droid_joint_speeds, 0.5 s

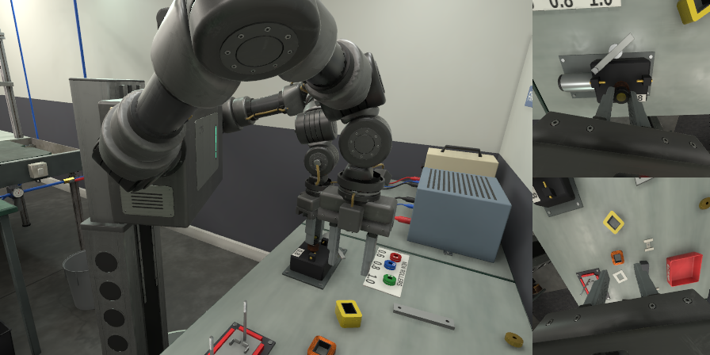R joints 134 41 -128 120 -68 24 99, 456 -308 183, 0 1 -100, 90 -43 0, 44. L joints 108 -8 -104 99 -70 15 157, 422 -55 89, 0 0 -100, -65 -76 0, 25. Torso joints 648. Base. Camera 340 -759 466, -6 95 -30, 100 8 4

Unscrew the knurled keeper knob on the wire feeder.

[0.00, 0.00, 0.00, -0.01, 0.00, 0.00, -0.01, 0.60, 0.00, 0.00, 0.00, -0.01, 0.00, 0.00, -0.01, 0.63, -0.001, 0.000, 0.000, 0.000]
